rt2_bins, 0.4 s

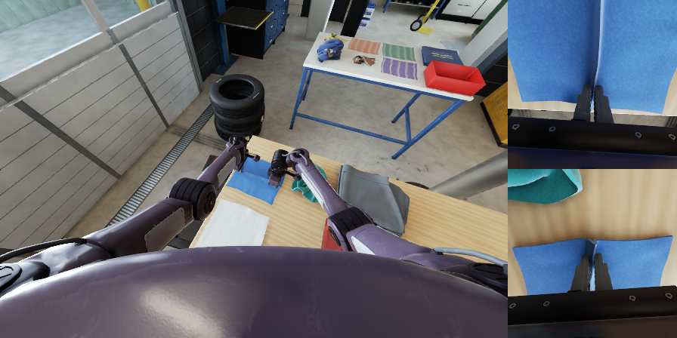R 511 -106 816, 0 0 -100, -91 42 0, 6. L 595 69 816, 0 0 -100, -91 42 0, 4. Base. Head 0 58. Camera 122 0 1580, 53 0 -85, 0 -100 0

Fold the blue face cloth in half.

0 128 128 130 128 128 128 239 127 128 132 128 128 128 255 128 128 128 128 128
